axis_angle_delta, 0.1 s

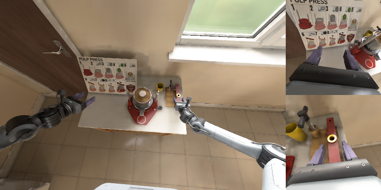R 539 -260 44, 80 0 -60, 0 -100 0, 56. L 434 350 238, 74 -27 -61, -34 -94 0, 70. Base. Head 4 66. Camera 219 4 801, 41 3 -91, 7 -100 0

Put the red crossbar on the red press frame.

right position: 0.0 0.0 0.0; gripper: 1.6
left position: 0.0 0.0 0.0; rotation: -0.66 0.63 0.42 0.1
